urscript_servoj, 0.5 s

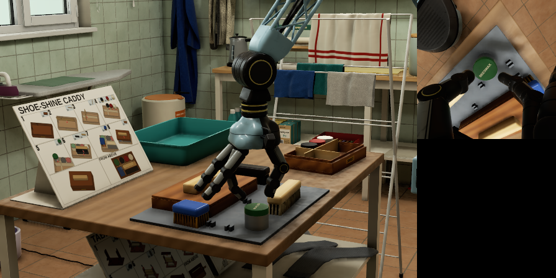R joints -22 27 18 119 -14 36 3, 501 334 960, 0 -1 -100, 68 73 -1, 44, tips 0 -35 176, 30 122 159, 0 32 178, -30 125 157. Torso joints 517. Base. Camera -200 1604 1408, 53 -82 -22, -84 -54 -2
servoj([-0.3901, 0.4643, 0.3130, 2.0822, -0.2454, 0.6348, 0.0516])
rq_move(182)
set_thumb([0.000, -0.035, 0.176])
set_index([0.030, 0.122, 0.159])
set_middle([0.000, 0.032, 0.178])
set_ring([-0.030, 0.125, 0.157])
set_torso([0.517])
set_base([0.000, 0.000, 0.0000])

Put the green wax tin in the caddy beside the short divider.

servoj([-0.3956, 0.4885, 0.3009, 2.0957, -0.2594, 0.5875, 0.0600])
rq_move(181)
set_index([0.030, 0.126, 0.155])
set_middle([0.000, 0.033, 0.178])
set_ring([-0.030, 0.124, 0.157])
set_base([0.000, 0.000, 0.0003])
